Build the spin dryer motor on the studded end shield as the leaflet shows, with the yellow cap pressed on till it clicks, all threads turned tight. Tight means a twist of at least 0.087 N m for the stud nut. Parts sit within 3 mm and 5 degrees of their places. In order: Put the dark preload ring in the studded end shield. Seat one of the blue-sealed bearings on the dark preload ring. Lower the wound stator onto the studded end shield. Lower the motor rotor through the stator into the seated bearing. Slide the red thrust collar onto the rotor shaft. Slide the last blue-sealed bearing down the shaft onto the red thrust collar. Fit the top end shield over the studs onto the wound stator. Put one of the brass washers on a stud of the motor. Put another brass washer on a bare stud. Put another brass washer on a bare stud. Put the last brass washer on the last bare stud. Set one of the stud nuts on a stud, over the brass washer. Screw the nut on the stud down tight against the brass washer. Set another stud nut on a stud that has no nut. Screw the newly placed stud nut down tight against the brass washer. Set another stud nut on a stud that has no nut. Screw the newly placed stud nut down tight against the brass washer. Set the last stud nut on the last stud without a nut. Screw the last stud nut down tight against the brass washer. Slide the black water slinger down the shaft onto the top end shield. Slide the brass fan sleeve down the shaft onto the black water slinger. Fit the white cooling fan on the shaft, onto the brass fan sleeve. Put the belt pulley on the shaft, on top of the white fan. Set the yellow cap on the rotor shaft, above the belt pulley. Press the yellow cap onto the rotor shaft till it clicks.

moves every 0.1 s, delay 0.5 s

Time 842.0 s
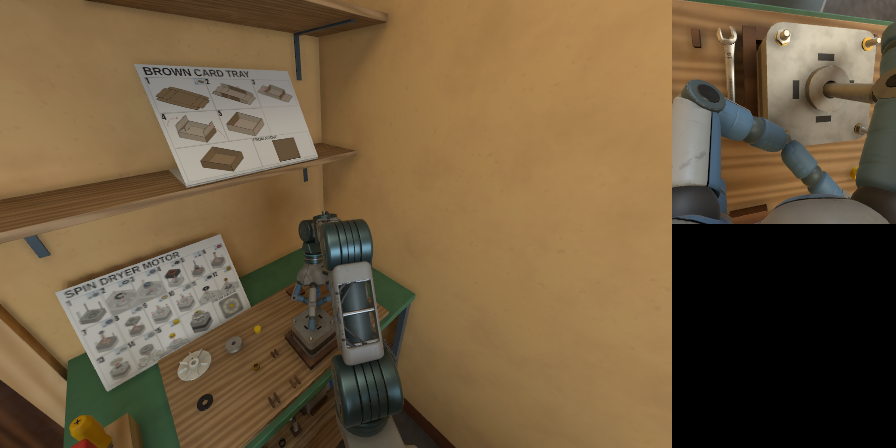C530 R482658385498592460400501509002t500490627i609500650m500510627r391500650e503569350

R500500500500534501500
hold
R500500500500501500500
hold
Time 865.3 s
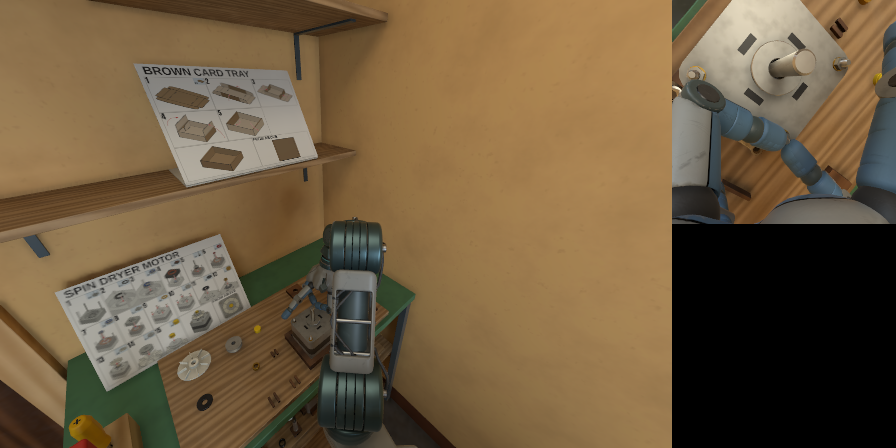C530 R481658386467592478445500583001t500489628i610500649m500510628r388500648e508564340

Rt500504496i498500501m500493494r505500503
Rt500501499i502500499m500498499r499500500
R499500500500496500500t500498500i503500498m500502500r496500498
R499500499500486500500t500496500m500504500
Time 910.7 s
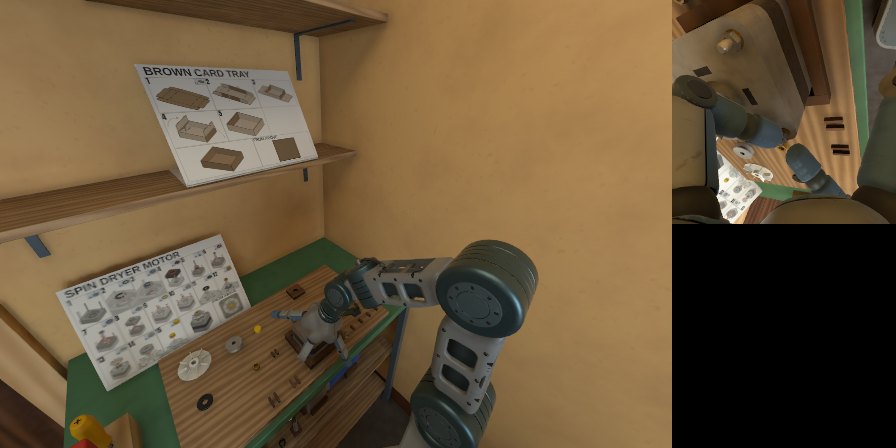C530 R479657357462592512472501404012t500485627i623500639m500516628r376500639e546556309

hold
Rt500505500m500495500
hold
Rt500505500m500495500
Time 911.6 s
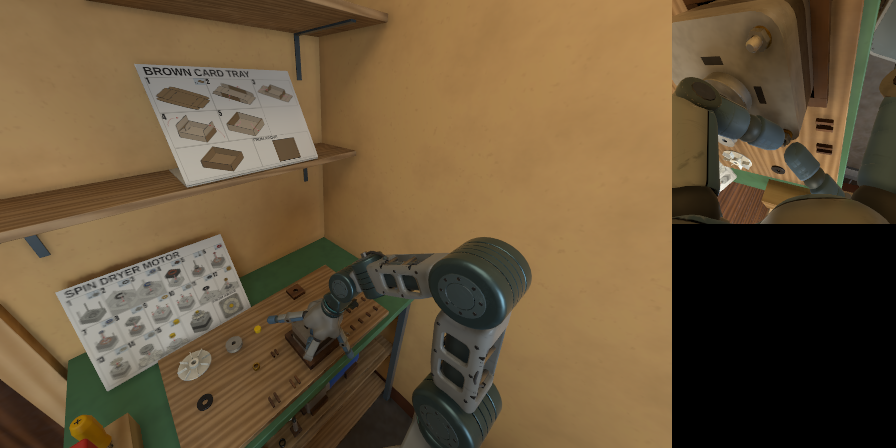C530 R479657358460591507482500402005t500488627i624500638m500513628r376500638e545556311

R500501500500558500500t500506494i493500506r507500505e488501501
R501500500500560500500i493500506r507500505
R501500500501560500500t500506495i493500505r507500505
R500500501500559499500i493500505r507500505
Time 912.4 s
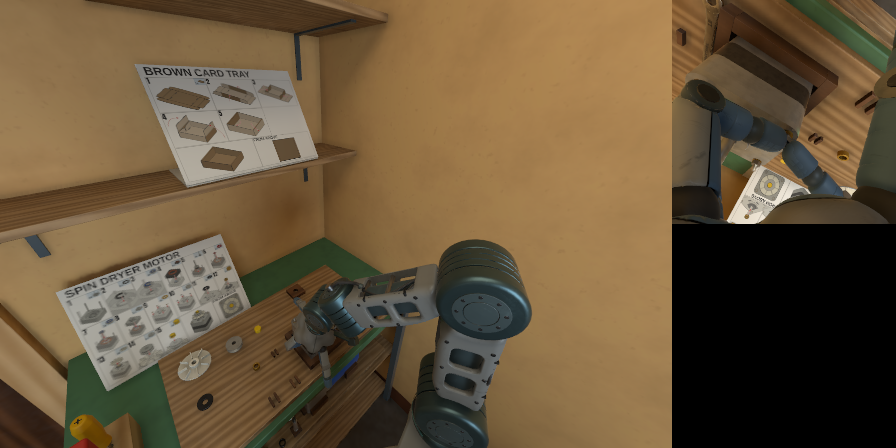C530 R480657359481591536411500454003t500490627i618500644m500511628r383500644e542556308

R501500500500560500500i499500500r508500504
R501500500500555500500i498500501r507500504
R501500500500534500500i497500502
R501500501499512500500e498509504
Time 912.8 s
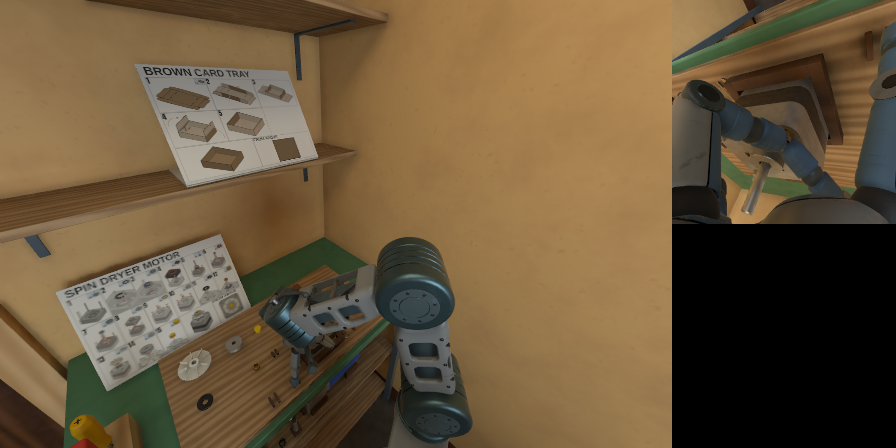C530 R482657359516591537408500540003t500490627i610500649m500512628r391500649e522559313

R501500501499502500500
Rt500505496i500500499
hold
Rt500504497i501500499m500492493
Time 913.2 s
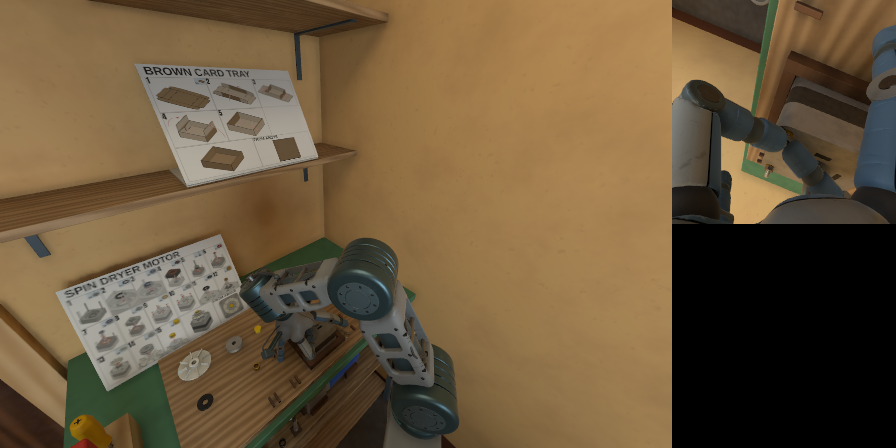C530 R482657357540591508482499598003t500490627i605500652m500512628r400500655e509564321

Rt500501499m500497498
R501500500500497500500t500499500i498500502m500501500
R501500500500487500500t500497500i499500501m500504500
R501500501499475500500t500496500m500505500
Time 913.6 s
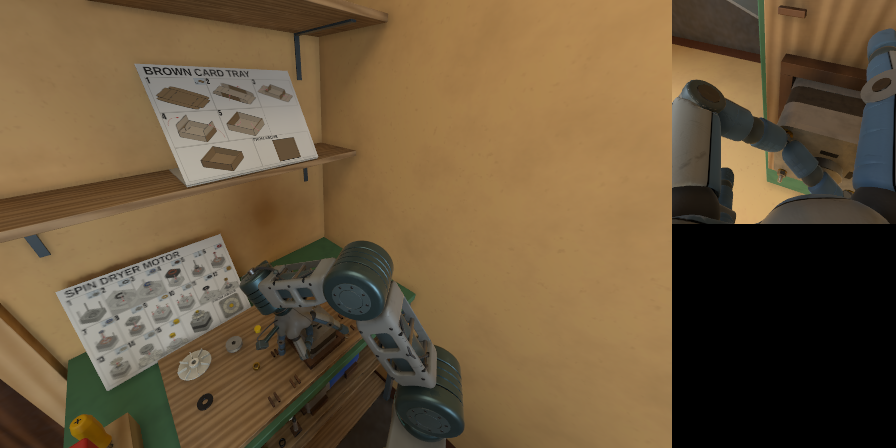C530 R482657357541591503494500600003t500490627i602500654m500512628r403500656e508567323

R501499501499459500500t500496500i502500499r498500499
R501499502500447500500i512500493r486500492
R501498502501442500500i513500491m500500499r482500489
R500498502500441500500i512500492r482500488
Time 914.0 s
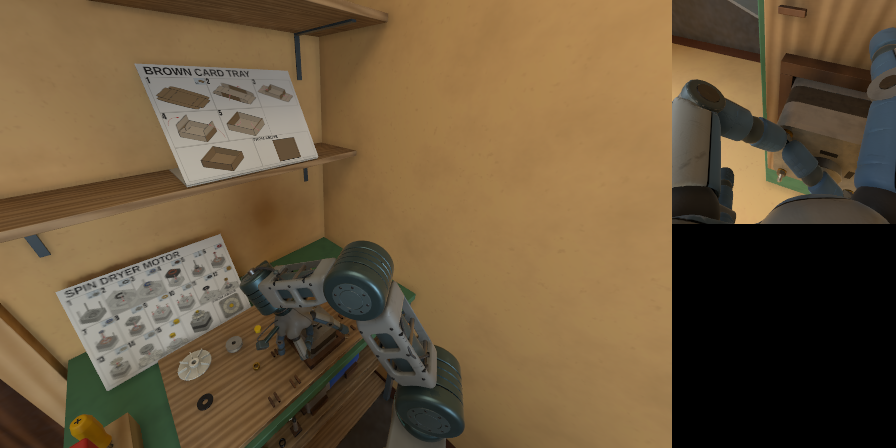C530 R482657358541591504492499600003t500489627i603500654m500511628r403500656e508566322

R499499501500441500500i508500494r486500490
R498500500500441500500i506500495r490500492
R498500499500441500500i506500495r493500494
R498500499499441500500i506500495
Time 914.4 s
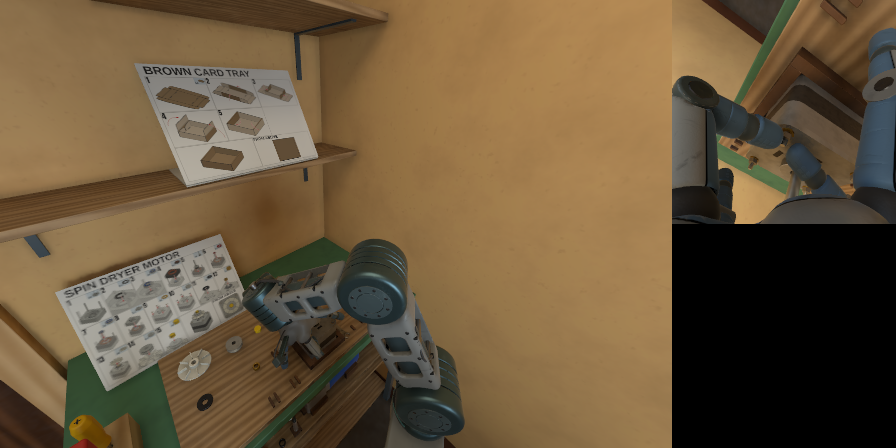C530 R483657359533591524439500580012t500485627i604500653m500516628r400500655e514562317

R499500498499442500500i505500495r498500498
R500500498499442501500
R501500498499441501500
R501500500499445501500
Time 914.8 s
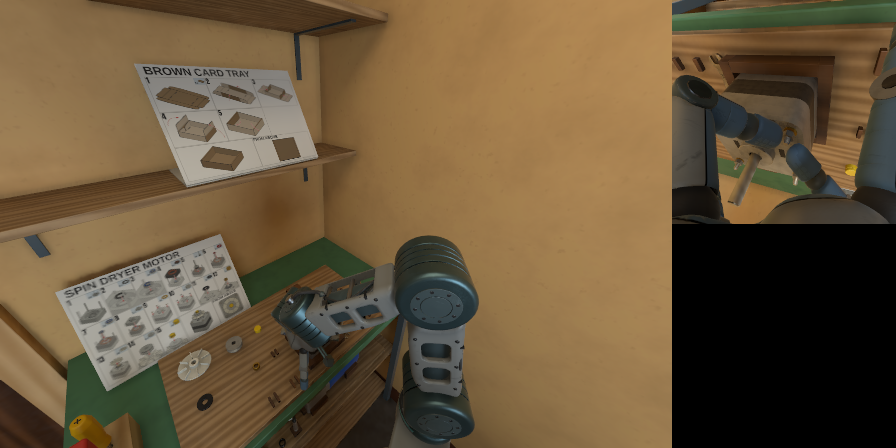C530 R481657360502591541400501502012t500485627i617500644m500516628r380500642e533557311

R501500501499466501500i501500499
R500500501499488501500
hold
R501500501
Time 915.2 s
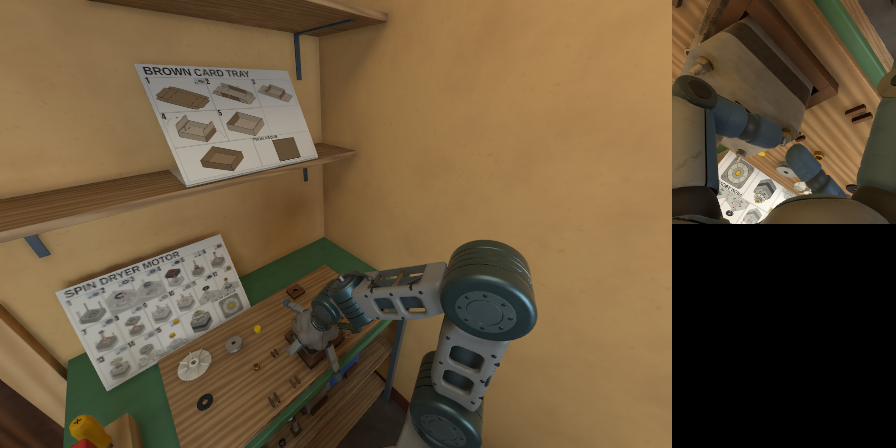C530 R480657359474592530427501432012t500485627i622500640m500516628r377500639e546556307

Rt500505500m500495500
hold
R500500501t500505500m500495500
Rt500505500m500495500
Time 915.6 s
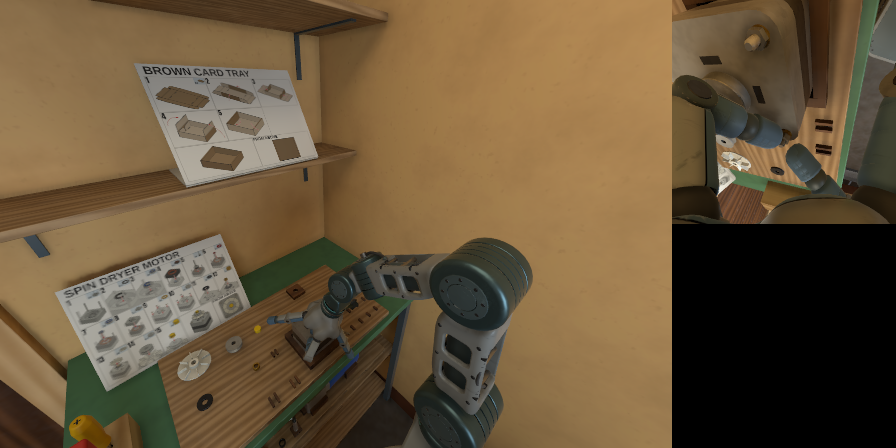C530 R479657357460591507483500401012t500485627i624500638m500516628r376500639e546556310

R500500500500502500500t500500499m500499499
R500501500500512500500t500502498i499500501m500496496r501500501
R500501500500525500500t500504495i496500504m500492492r504500504
R500500501500541500500t500505495i493500506m500491491r507500506
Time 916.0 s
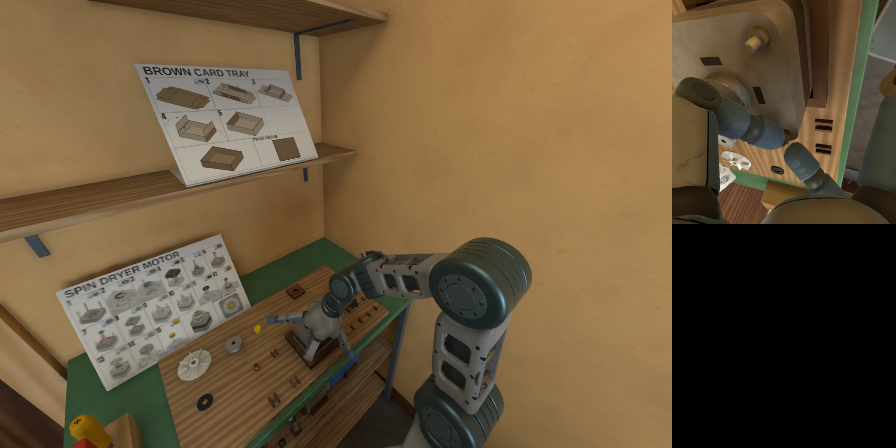C530 R480657358460591507483500402005t500488627i624500638m500513628r376500639e546556311

R500500501500553499500i493500506r507500506
R500500501500558499500i493500506r507500506
R500500502501559500500t500505495i493500505m500491492r507500505e473501508
R500500502501559500500t500505496i493500505r507500505
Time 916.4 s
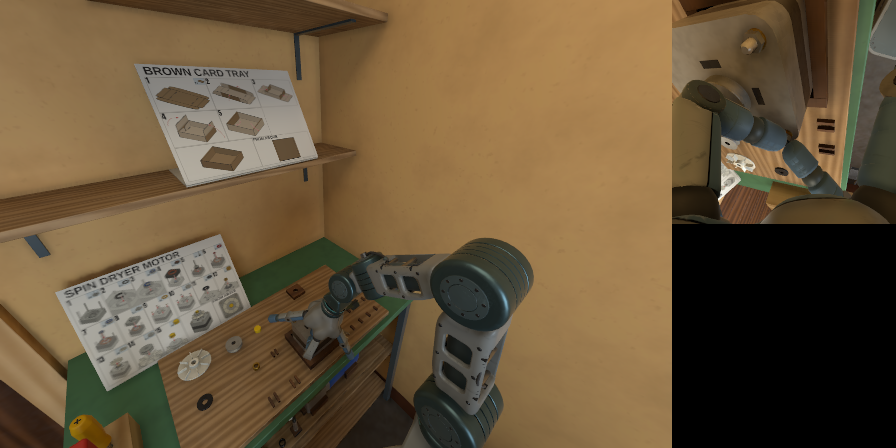C530 R480657358460591508479500402003t500490628i624500638m500512629r376500639e546556310

R501500501500559500500i494500504
R500500502499559500500i493500505r506500504
R501500502500560500500
R501501501500560500500
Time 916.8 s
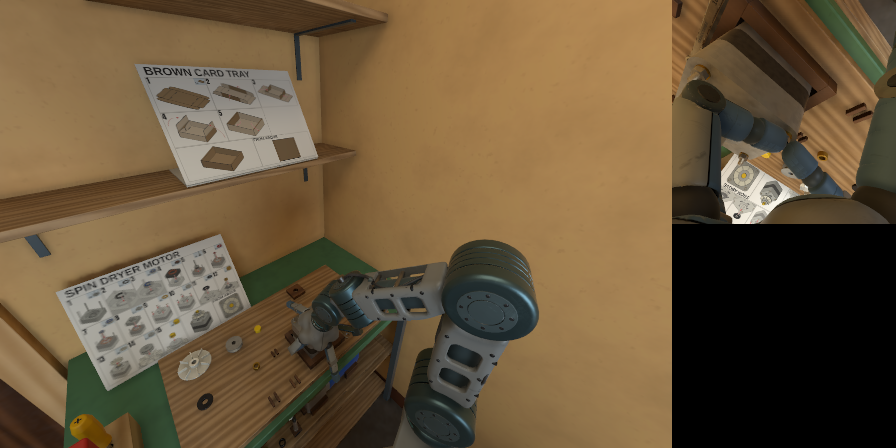C530 R480657359478592533417500444002t500490627i617500645m500511627r384500645e545556308

R501501501499560500500i501500500r503500502
R501501501499559500500i503500498e469518520
R501501501499555499500
R502501501500534500500
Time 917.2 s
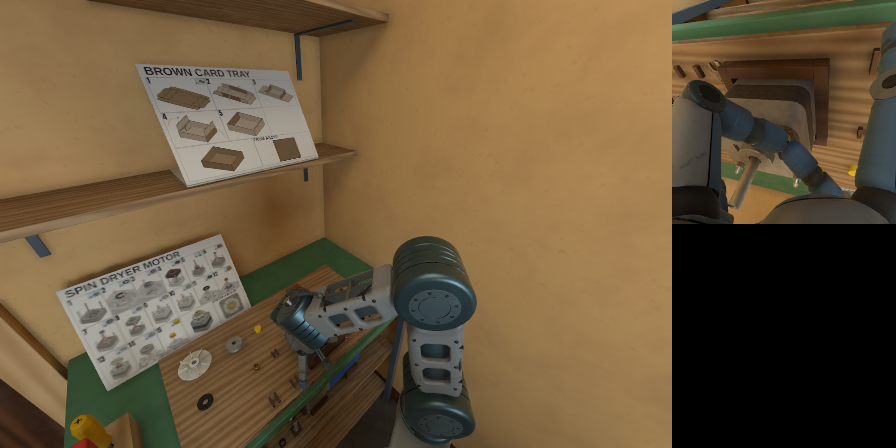C530 R482657359512591539404500529002t500490627i609500650m500511627r390500649e527558312

R502501501500512500500
hold
hold
R500500500500500500500
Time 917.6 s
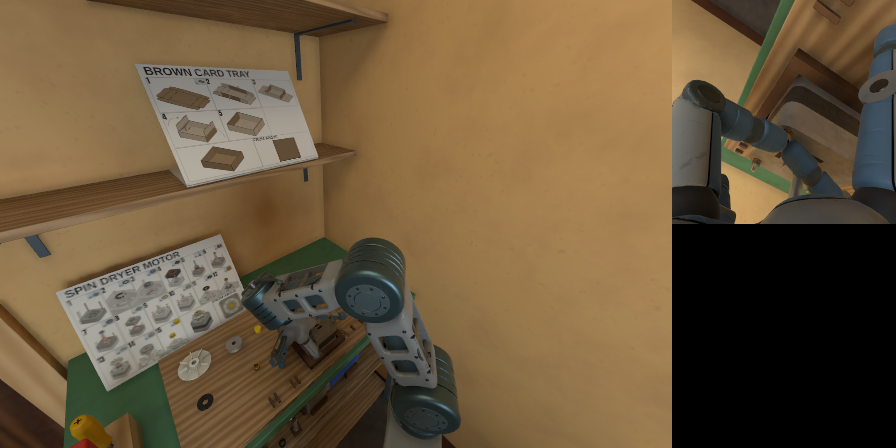C530 R482657358538591515463500593002t500490627i607500652m500511628r394500652e511563319

hold
hold
hold
R501500501499499500500t500504496m500492493r499500499
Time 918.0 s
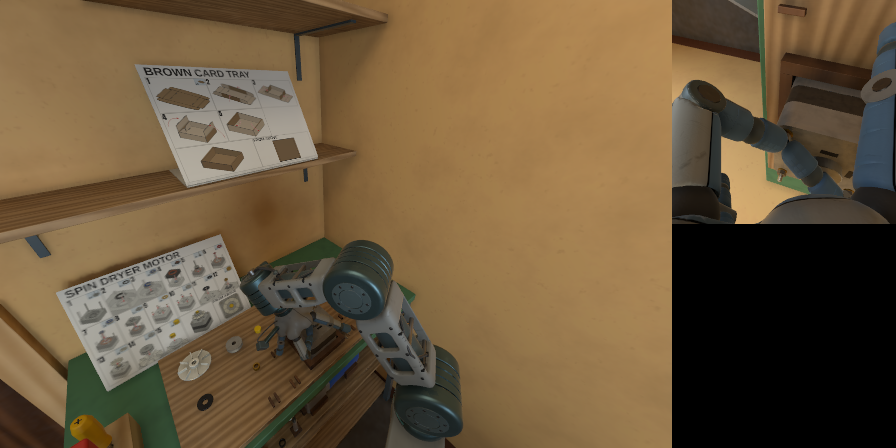C530 R482658358541591504494499600002t500490627i609500650m500511627r395500653e508566323

R502501501499497500500t500502498m500497497r499500500
R502501501499488500500t500499500m500501500r500500501
R502500501499475500500t500497500m500503500
R502500502500460500500t500496500m500505500
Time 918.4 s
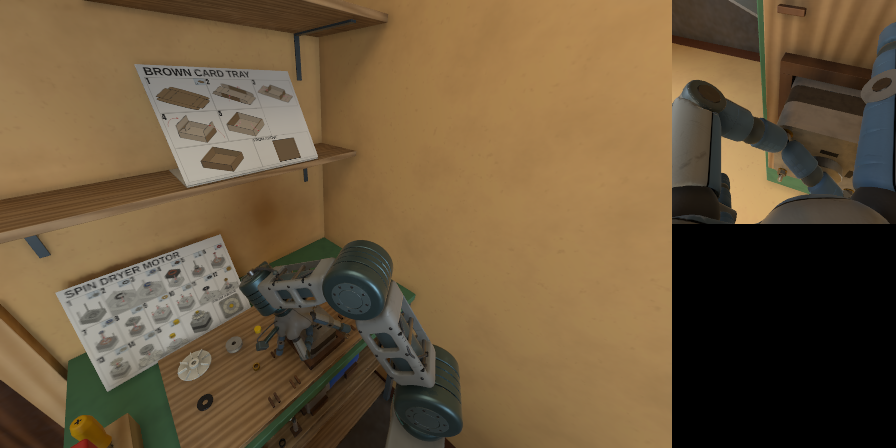C530 R482658358541591504494499600002t500490627i609500650m500511628r395500653e507566323

R501499502500447501500
R500498502500442500500t500497500i501500499r499500499
R500498502500441500500i508500494r490500493
R499499502500441500500i507500495r491500494
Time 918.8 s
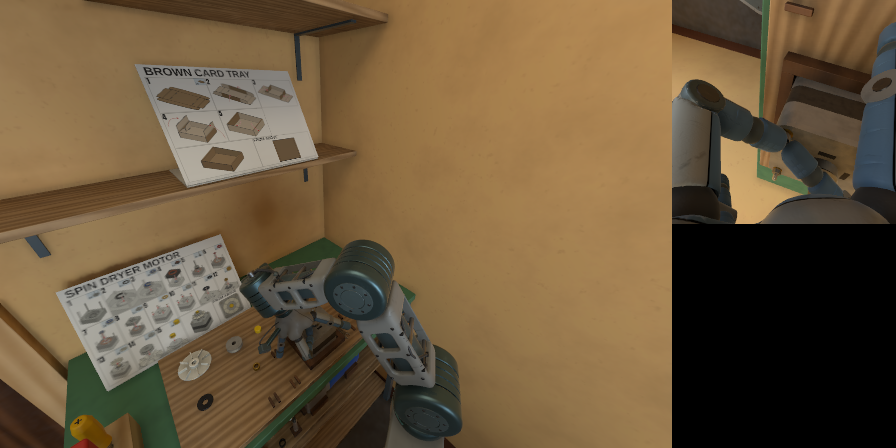C530 R482658358541591506486500599002t500490627i609500650m500511627r394500652e508566322

R498499501500441500500i506500495r486500490
R498500499500441500500i506500495
R498501498500441501500i506500495r491500492
R500501498499441501500i506500495
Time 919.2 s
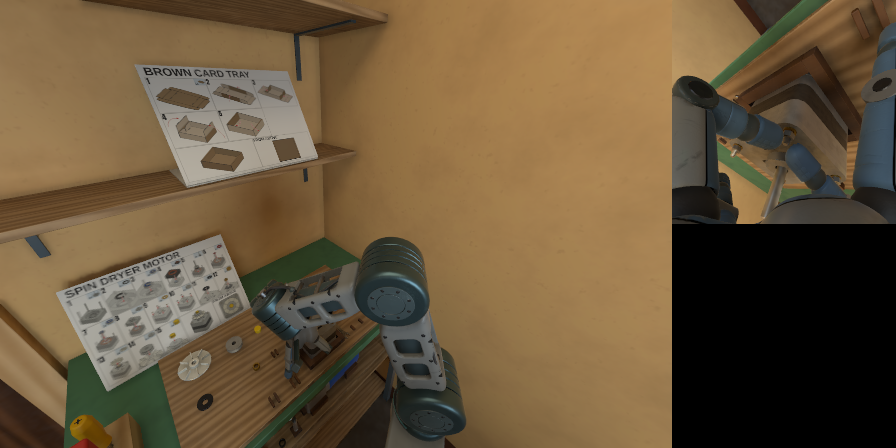C530 R482657360526591531423500564010t500486627i609500650m500515627r395500653e518560315

R500500498499442500500i505500495r496500496
R500500498499442501500
R501500500499445501500
R502499501500465501500r499500499
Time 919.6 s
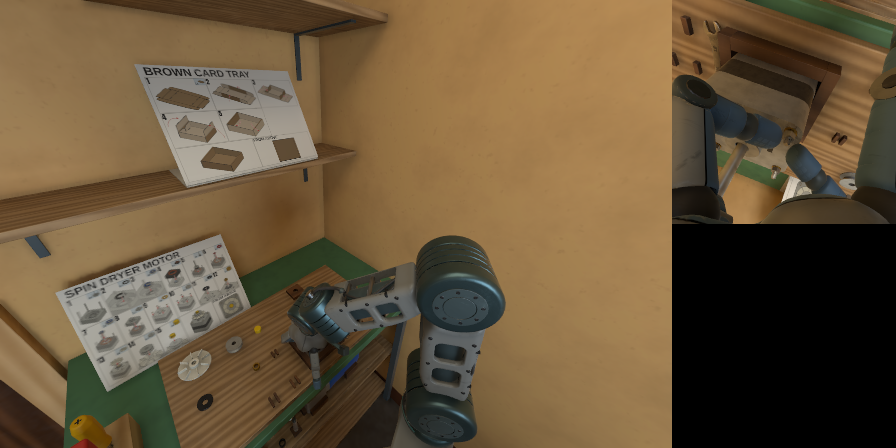C530 R480658360488591539405501469012t500484627i617500644m500516627r381500643e537556310

Ri501500499
R500500500
hold
hold
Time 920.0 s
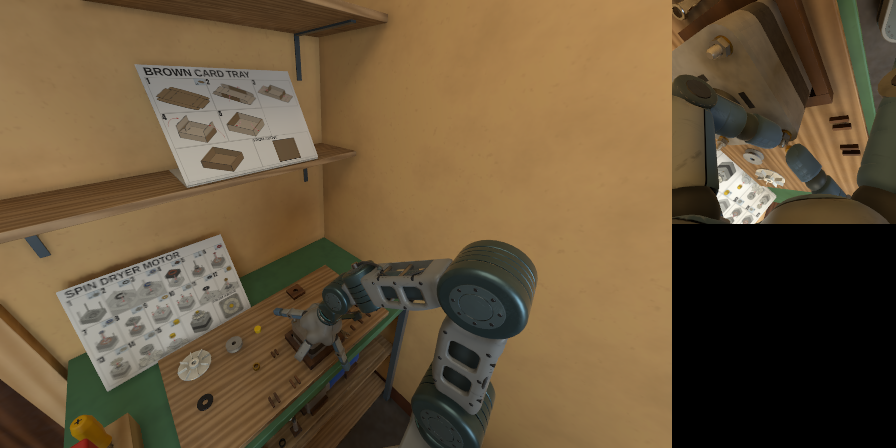C530 R480658358463592515463500407012t500484627i623500639m500516627r377500639e546556308

hold
Rt500505500m500495500
hold
R499500500
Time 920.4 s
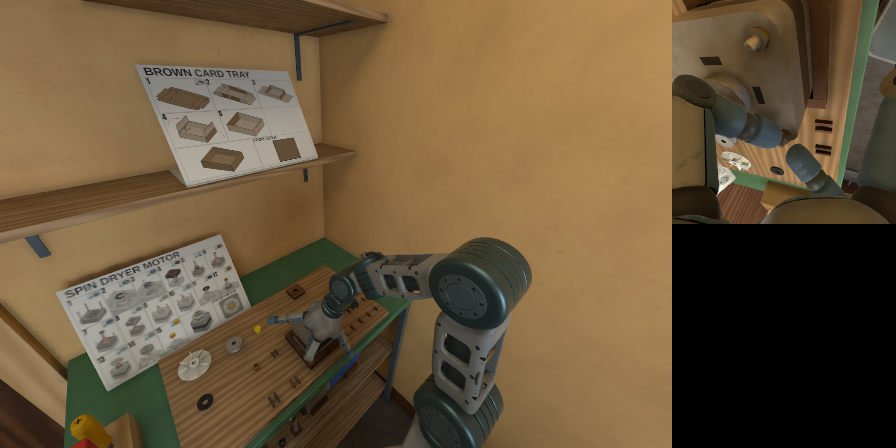C530 R480658358460591508483501402012t500484627i624500638m500516627r376500638e546556311

R499500500500502500500t500505500m500495500
R500500500500511500500t500505500m500500501
R500500500500524500500t500500499m500498498
R500501500499541500500t500502496i498500502m500494494r502500502
R500501500499553500500t500503495i494500505m500491491r506500505
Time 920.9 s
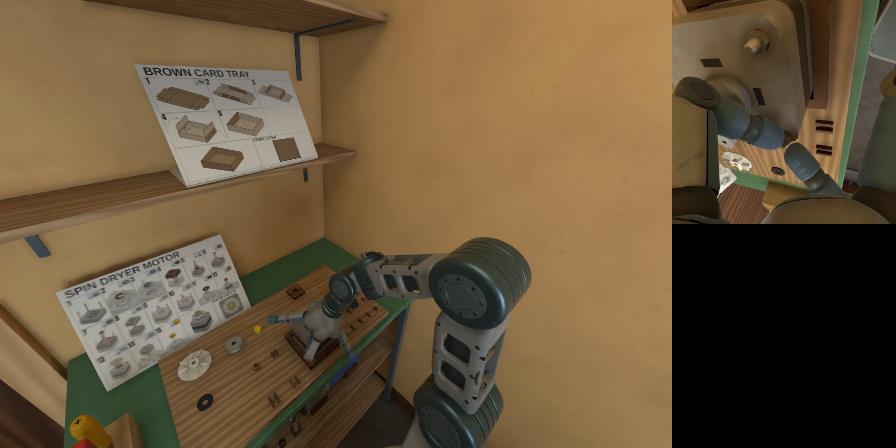C530 R480658358460591508482500402006t500488627i624500638m500513627r376500638e546556311

R500500500500558500500t500505495i493500506m500490491r507500506e488502499
R500500501501559499500i493500506r507500506
R501500501501560499500i493500505r507500505
R500500501500560500500i493500505r507500505
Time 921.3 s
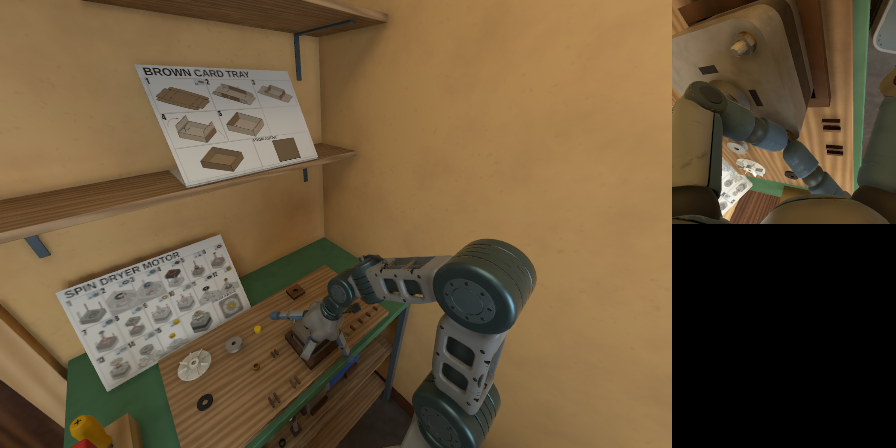C530 R480658358462591515465500406002t500491628i624500638m500512629r376500638e546556308

R500500501500560500500i493500505r507500505
R500500501500559500500i493500505r507500505
R500500501500559499500i493500505r507500505
R501500501500559500500
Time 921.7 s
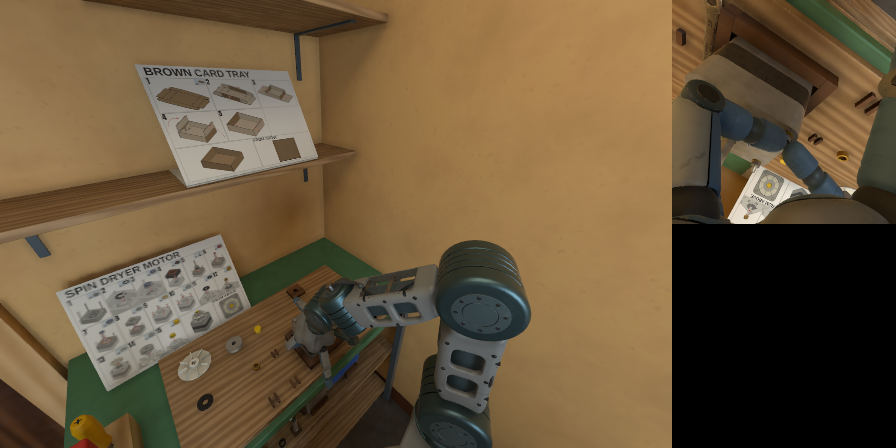C530 R480658359485591538407500463003t500490627i618500643m500512628r382500644e541556308

R501500501500560500500
R501500501500555500500i499500500r499500499
R501500501499534500500i501500499r497500498e491511514
R501500501499512500500
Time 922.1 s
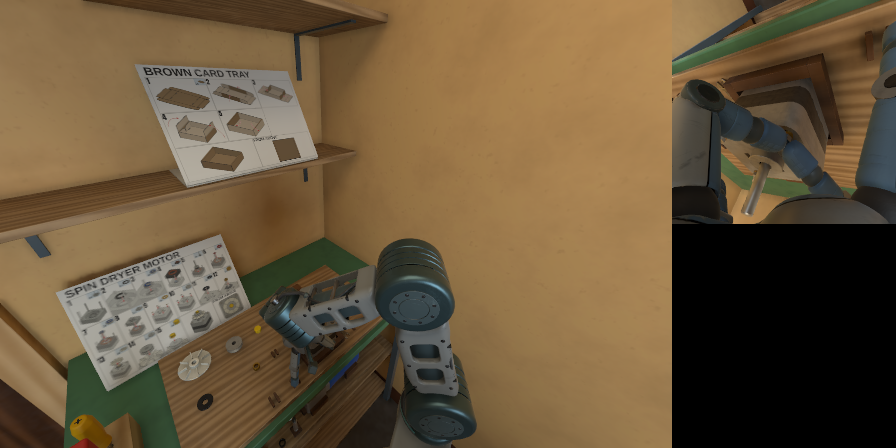C530 R482658359516592537408500540003t500490627i611500649m500511628r389500649e522559313

Ri497500501r501500500
hold
Rt500504497i497500502m500493493r501500501
Rt500501499i502500499m500497498r499500500
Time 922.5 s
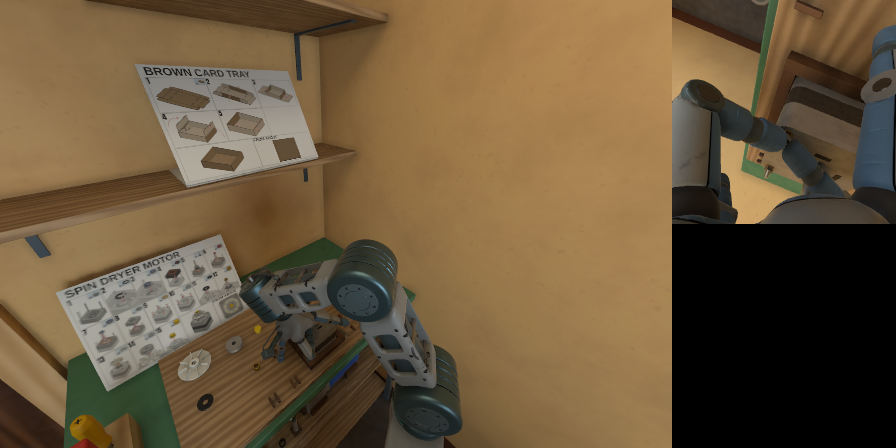C530 R482658358540591508482499598003t500490627i605500653m500511628r395500653e509565321

R501500501500497500500t500499500m500501500r498500499
R501500501500488500500t500496500m500504500
R501500501500475500500t500496500i502500499m500505500
R501499501500459500500
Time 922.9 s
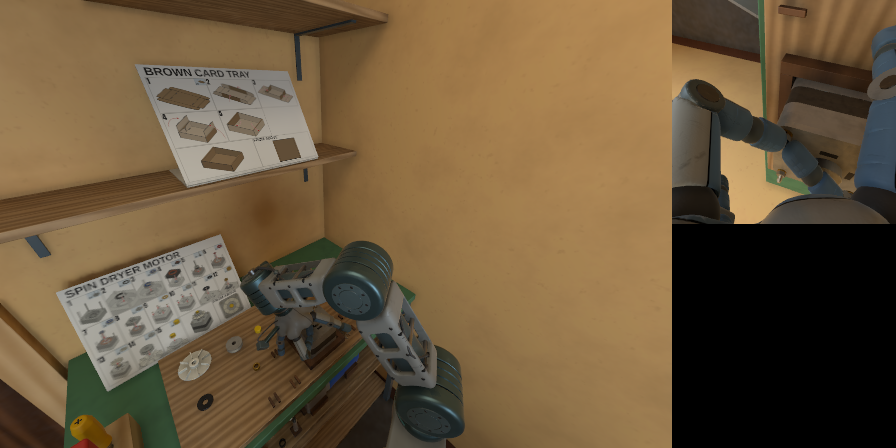C530 R482658358541591503493500600003t500489627i603500653m500511628r394500652e508567323

R502498501500447500500i509500494r494500496
R501498502500442500500i513500491r491500493
R500499502500441500500i513500491m500500499
R498499502500441500500i511500491
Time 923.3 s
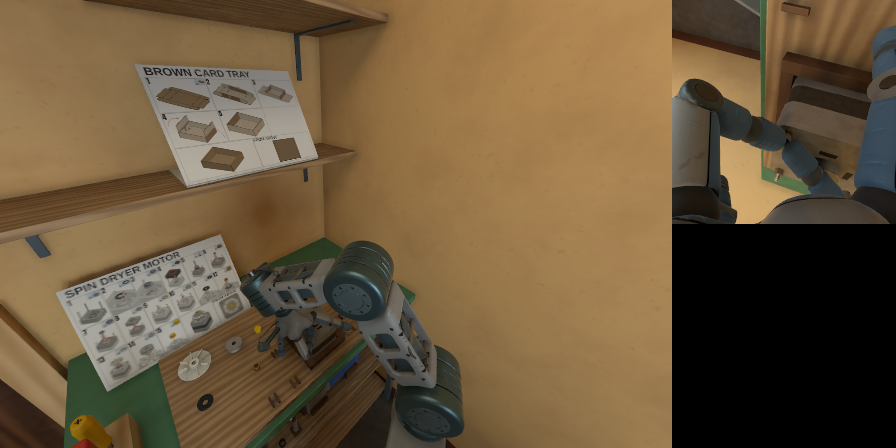C530 R482658358541591506486500599004t500488627i605500652m500512628r392500651e508566322

R498499501500441500500i507500494r494500495
R498500499499441500500r494500495
R499500498499442500500
R499500498499442501500i502500498r495500496
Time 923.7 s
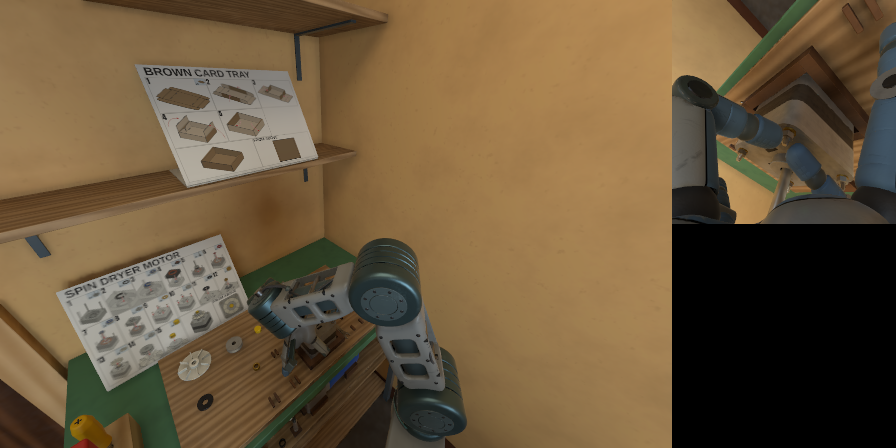C530 R482657360526591531423500564012t500485627i612500648m500516628r388500648e518560315

R500501498499441501500i501500499
R500501498500441501500
R501500500500445501500
R501499501499466501500
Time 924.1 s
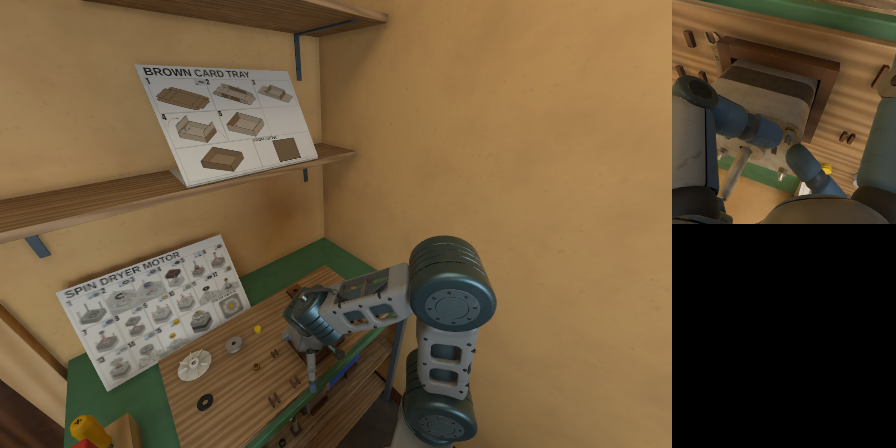C530 R481657360493591540402501480011t500485627i622500640m500516627r381500643e537556310

R501499501499488501500
hold
hold
hold
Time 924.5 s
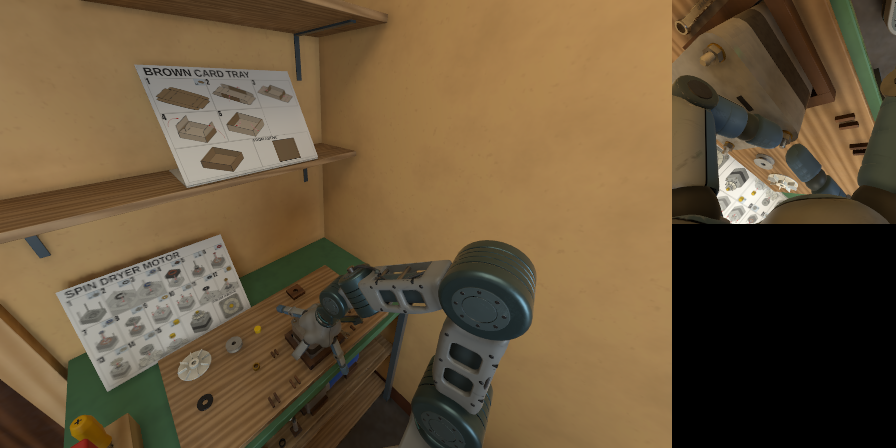C530 R479658358465592519454501411011t500485627i624500638m500516627r377500639e546556308

hold
Rt500505500m500495500
R500501501
Rt500505500m500495500
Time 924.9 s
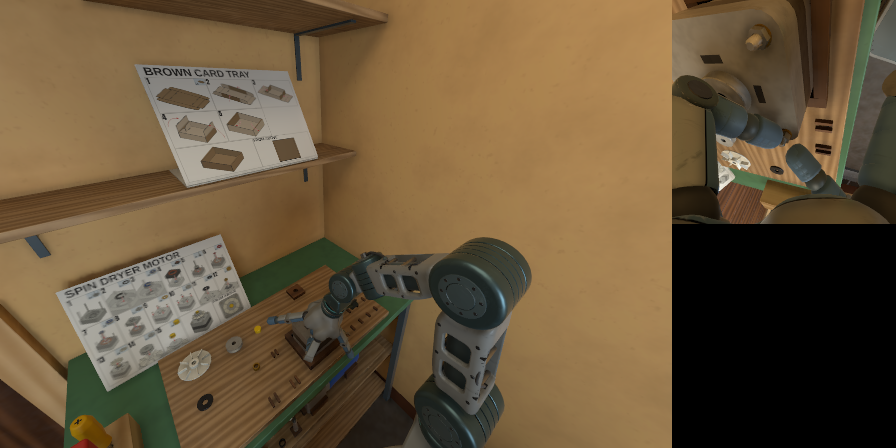C530 R480658358460591507483501401011t500485627i624500638m500516627r376500639e546556311

R500500500500502500500t500505500m500495500
R500500500500512500500t500500499m500499500
R500500500499525500500t500502497i498500502m500496496r501500501
R500501500499541499500t500504494i494500505m500493492r504500504
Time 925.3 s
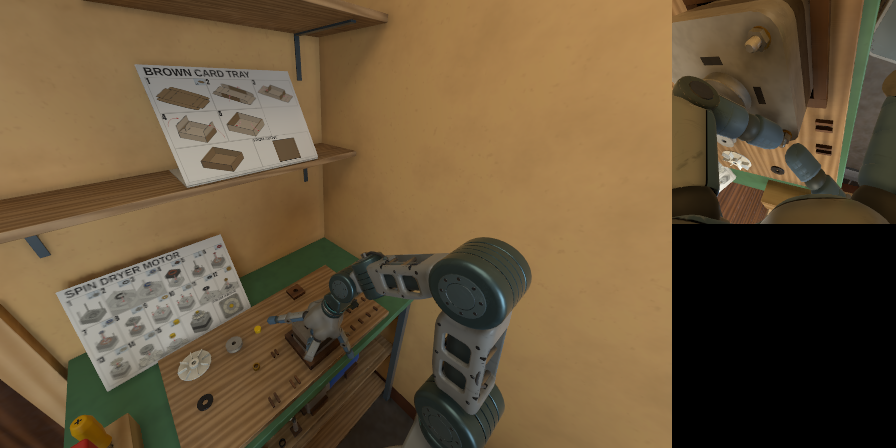C530 R480658358460591507483500402007t500487627i624500638m500514627r376500639e546556311

R500501501500553499500t500506495i493500506m500491491r507500506
R500500501501558500500t500505496i493500506r507500506e488501500
R500500501501559500500i493500505r507500506
R500500501500559500500i493500505r507500505
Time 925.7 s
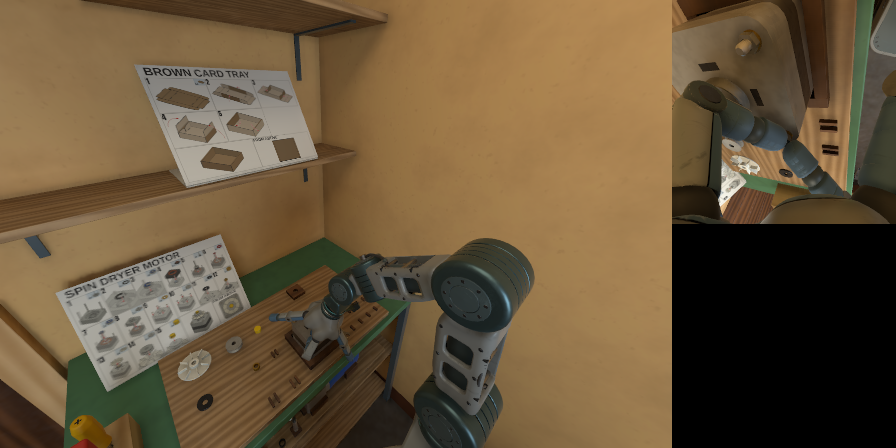C530 R480658358461591512470500405003t500490628i624500638m500512629r376500639e546556310

R500500502499559499500i493500505r507500505
R500500502500559500500i493500505
R500500501500560500500i493500505r507500505
R501500501500560499500
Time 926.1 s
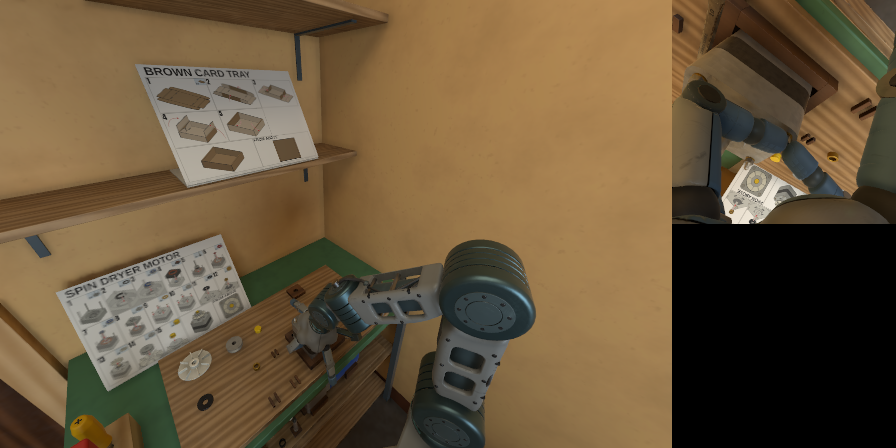C530 R481658359477592533417500444002t500491626i618500644m500511627r382500643e545556307

R501500501500559499500e461516517
R501501501500559500500i501500499r499500499
R501501501500555501500
R501500501499535500500
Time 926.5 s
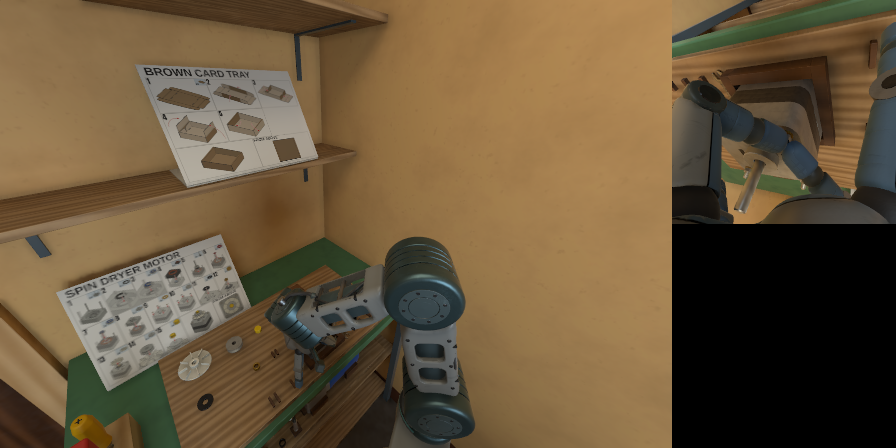C530 R482658359516591537408500540002t500491627i609500650m500511627r390500649e527558312

R502500501i498500501r502500501
Ri496500502r505500503
hold
Rt500504497m500493494r503500501
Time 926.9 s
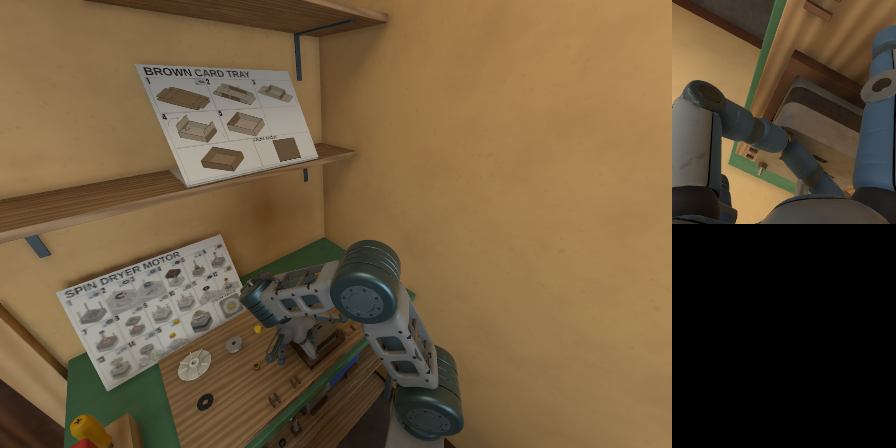C530 R482658358539591512473499596002t500490627i606500652m500511627r393500652e510564319

Rt500501499i501500499m500498498r499500499
R502500501500498500500t500499500i503500499m500501500r496500498
R502500501500488500500t500496500m500504500
R501500501499475500500t500496500m500505500r498500499
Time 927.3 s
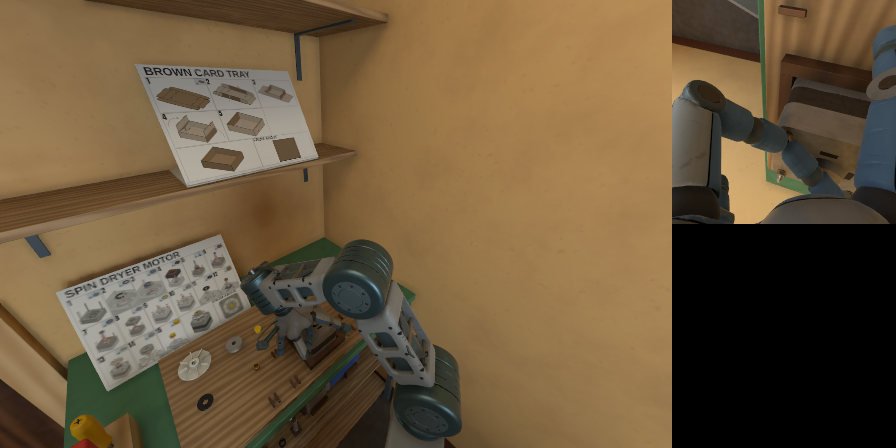C530 R482658358541591503493500600002t500490627i604500653m500511627r395500652e508566323

R501500501499459500500m500504500
R501499502500447501500t500498500i504500497r494500496
R501498502500442501500t500498500i512500491r491500493
R500498502500441500500i513500491r487500490
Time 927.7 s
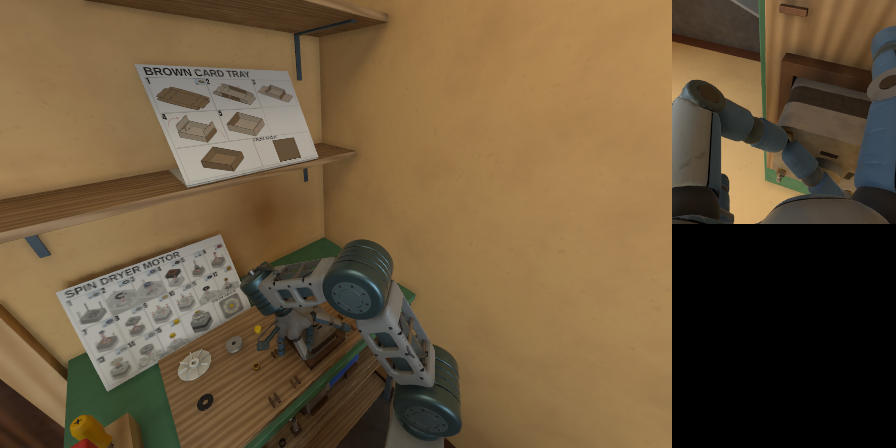C530 R483658358541591504490500600002t500490627i605500652m500511627r394500652e508566323

R498499502500441500500r489500491
R498499501500441500500i509500493r494500495
R499500500500441500500r495500496
R498500499500441501500i505500496r497500497
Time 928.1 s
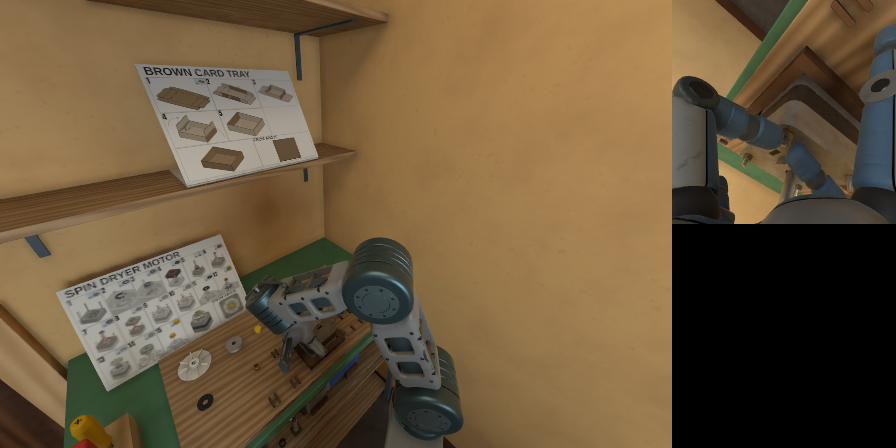C530 R483658359529592528431500573011t500486627i607500651m500516627r390500650e514561317

R499501498499441501500
R500500497499441501500
R500500498499442501500
R501500500500446501500
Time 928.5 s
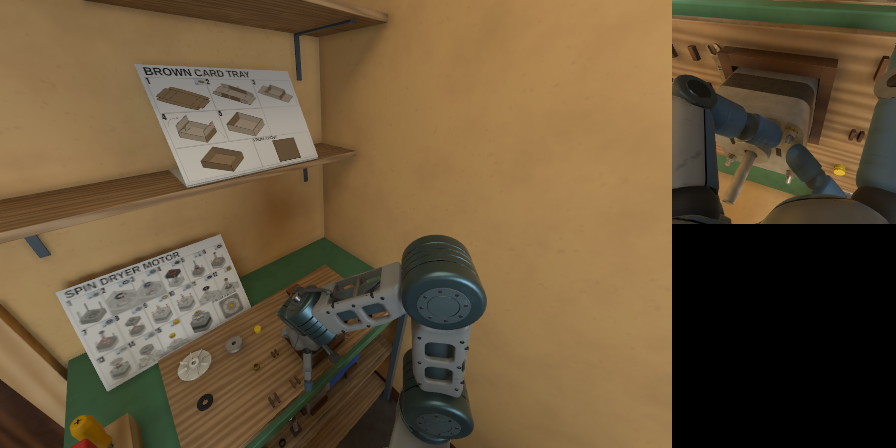C530 R481657360497591540400501491012t500484627i620500641m500516627r379500641e532557311

R501500501500466501500
R501500501499488501500
hold
hold
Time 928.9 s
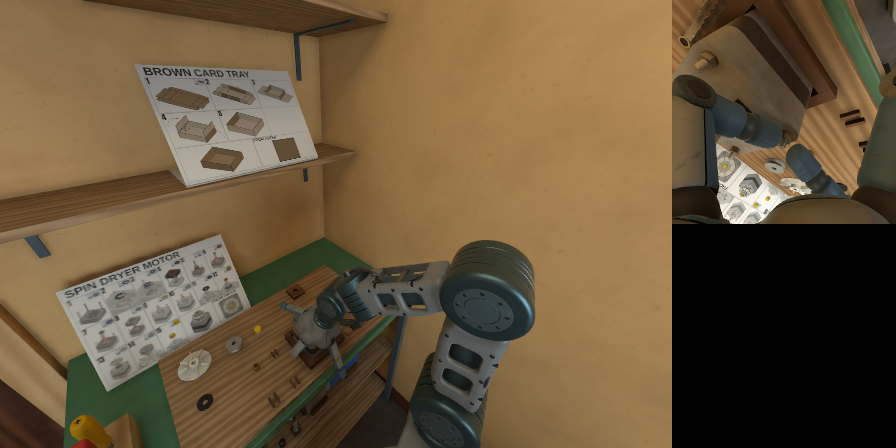C530 R479658358467592523444500417012t500484627i624500639m500516627r376500639e546556307

R500500501500500500500
hold
Rt500505500m500495500
hold
